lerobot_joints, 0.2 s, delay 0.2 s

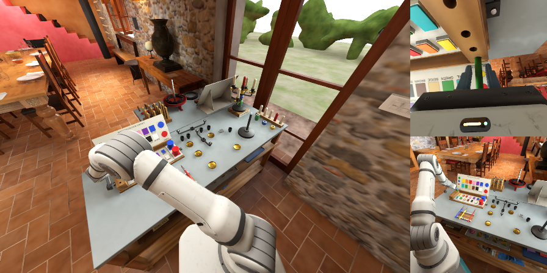R joints -59 53 84 -81 25 108, 531 590 86, 66 26 -71, -37 93 0, 28. Torso joints 448. Base. Camera 5 138 745, 72 -11 -68, -15 -99 0
{"j1.pos": -58.6, "j2.pos": 53.0, "j3.pos": 83.9, "j4.pos": -80.6, "j5.pos": 25.3, "j6.pos": 107.5, "grip.pos": 25, "t1.pos": 448.3, "forward.pos": 0.0, "left.pos": 0.0, "turn_left.pos": 0.0}

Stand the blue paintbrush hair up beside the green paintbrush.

{"j1.pos": -60.3, "j2.pos": 46.8, "j3.pos": 90.0, "j4.pos": -76.2, "j5.pos": 26.4, "j6.pos": 104.6, "grip.pos": 25, "t1.pos": 448.4, "forward.pos": 0.0, "left.pos": 0.0, "turn_left.pos": 0.0}
